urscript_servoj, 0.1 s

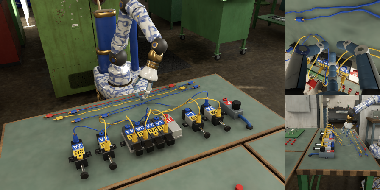R joints -39 14 -30 109 -24 59 -32, 482 -22 92, 12 -45 -89, 59 75 -30, 22, tips 0 -19 147, 16 10 147, -16 10 146. Torso joints 431. Base. Camera 1383 -368 701, -79 31 -53, 39 92 -3
servoj([-0.6776, 0.2418, -0.5198, 1.9050, -0.4233, 1.0238, -0.5638])
rq_move(216)
set_thumb([0.000, -0.019, 0.147])
set_index([0.016, 0.010, 0.147])
set_middle([-0.016, 0.010, 0.146])
set_torso([0.431])
set_base([0.000, 0.000, 0.0000])

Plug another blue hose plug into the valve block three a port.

servoj([-0.6484, 0.2567, -0.5465, 1.9580, -0.5142, 1.0225, -0.7177])
rq_move(215)
set_base([0.000, 0.000, -0.0004])
